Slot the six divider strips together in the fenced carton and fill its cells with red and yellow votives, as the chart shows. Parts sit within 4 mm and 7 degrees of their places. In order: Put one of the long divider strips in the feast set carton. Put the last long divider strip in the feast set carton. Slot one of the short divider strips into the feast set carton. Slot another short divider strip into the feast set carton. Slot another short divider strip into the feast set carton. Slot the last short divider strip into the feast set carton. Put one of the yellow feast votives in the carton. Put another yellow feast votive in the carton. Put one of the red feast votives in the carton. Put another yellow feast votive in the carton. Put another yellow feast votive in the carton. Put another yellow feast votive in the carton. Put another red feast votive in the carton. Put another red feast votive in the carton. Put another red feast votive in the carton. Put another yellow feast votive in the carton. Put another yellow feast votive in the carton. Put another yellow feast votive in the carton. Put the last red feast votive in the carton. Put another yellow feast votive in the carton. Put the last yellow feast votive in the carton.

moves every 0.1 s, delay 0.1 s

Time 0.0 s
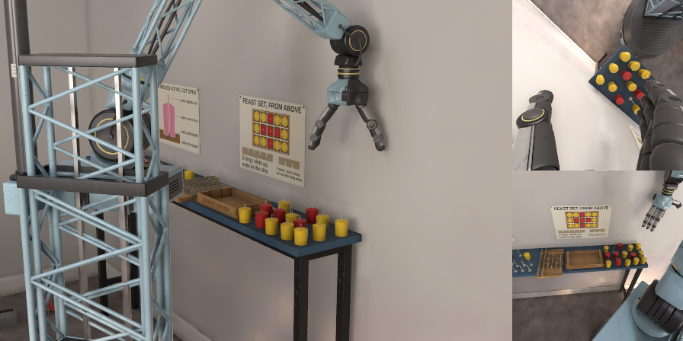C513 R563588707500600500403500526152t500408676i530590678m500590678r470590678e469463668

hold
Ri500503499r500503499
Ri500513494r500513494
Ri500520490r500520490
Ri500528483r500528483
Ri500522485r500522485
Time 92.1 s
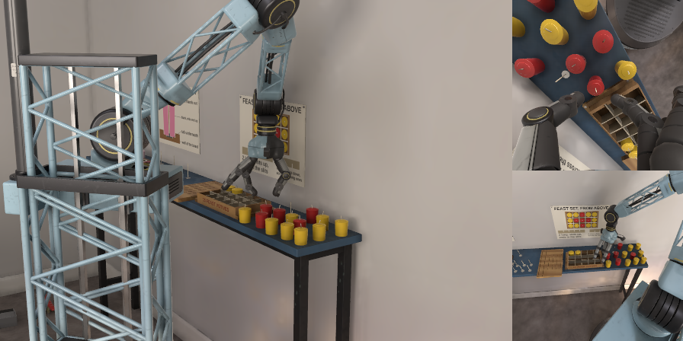C513 R508635762498600501400498506047t500464676i530624657m500534678r470624657e508492674

hold
hold
hold
R500509501
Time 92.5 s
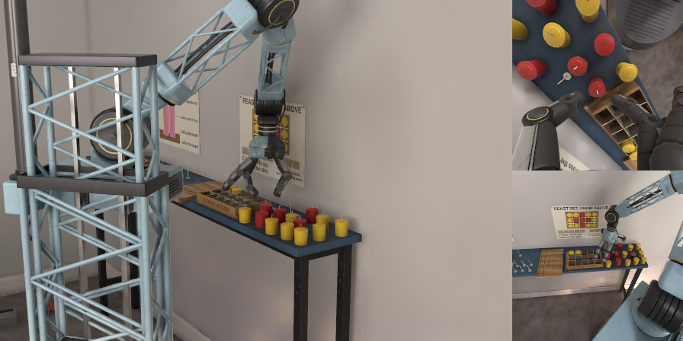C513 R508635762498600500400498506047t500464676i530624657m500534678r470624657e508492674

R501517502
R501521502
R500520500t500502500m500498500
R499515499500500500500t500505500m500494500e508511504
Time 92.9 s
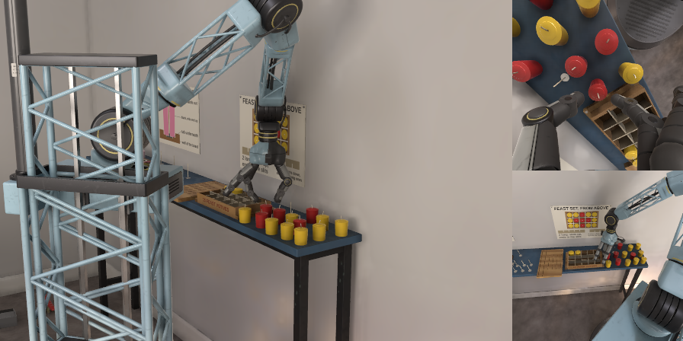C513 R509641763498600500400498506047t500464676i530625657m500534678r470624657e510495677

R500509500e506508501
R501504500t500505500m500494500
Rt500502500m500499500
Rt500503499i500499501m500495498r500499501
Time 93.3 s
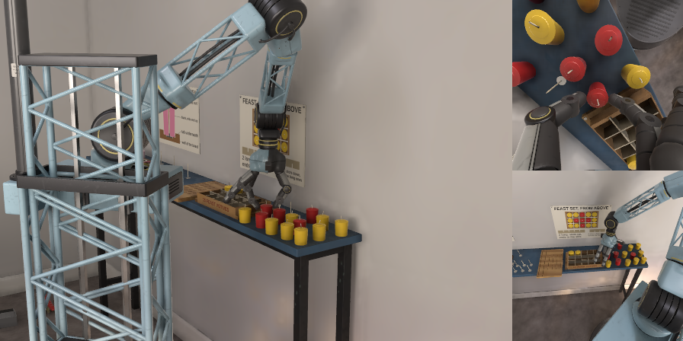C513 R509646763497600500400497506037t500469676i530625657m500528678r470624657e513498679

Rt500505498i500493506m500491497r500494505
Rt500503499m500494498r500493506
Rt500503499i500492506m500495499r500492506
R499499500i500492506r500492506
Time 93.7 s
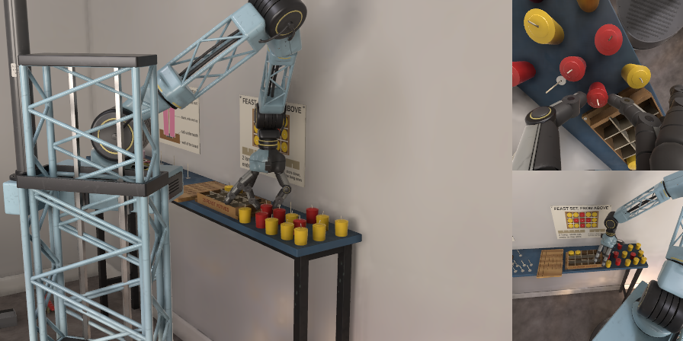C513 R509646763498600500400498506035t500469675i530620661m500527678r470620661e513498679

R499491500t500504499i500492506r500492506
R499481503i500492505m500494499r500493505
R495471511i500492505r500492505
R490466522i500494504
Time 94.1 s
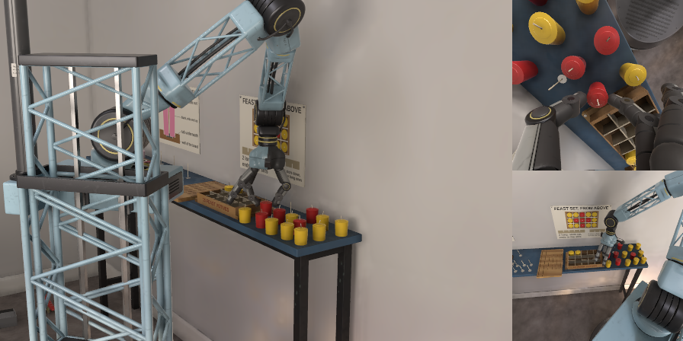C513 R508640764498600500400498506035t500469675i530609669m500527678r470610668e510494678

R484475534t500505499i500495503m500493498r500494503e495495518
R481487543i500494503m500492498r500494503
R479497548t500506498i500494503m500490497r500493504
R478499548t500507499i500494503m500489497r500494504
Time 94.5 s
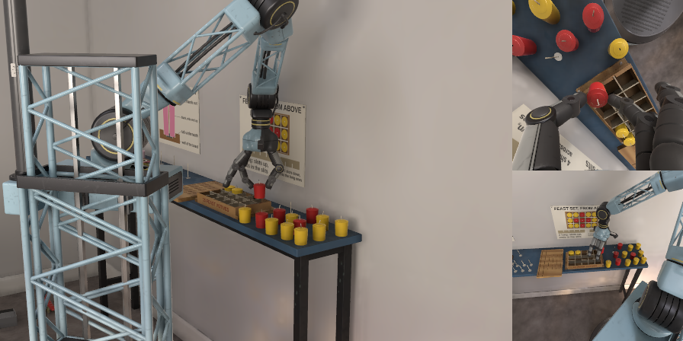C513 R502631777498600500400498506034t500470675i530603672m500527678r470603672e508493685

R478500546t500507498i500495503r500495503
R481502542t500508498i500496502m500488496r500496502e501512537
R486504531i500497501e502512527
R491505519
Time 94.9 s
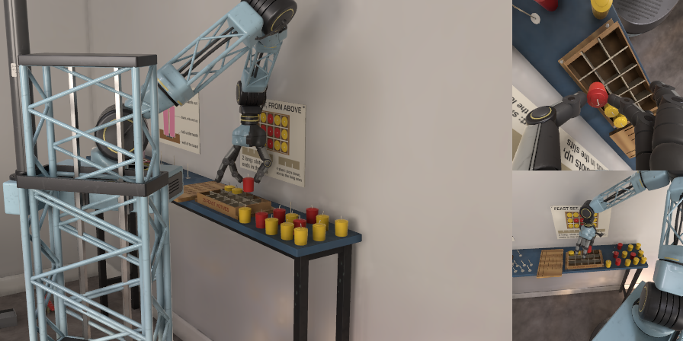C513 R493632797497600499400497506034t500470675i530597676m500527678r470597676e508497703

R496504508
hold
R500499500
R500499500
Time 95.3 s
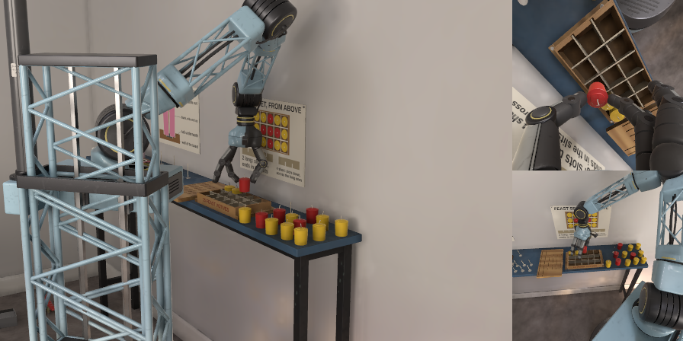C513 R491633802497600499400497506033t500470675i530595676m500527678r470596676e508500708

hold
hold
hold
R499505501
R499511502
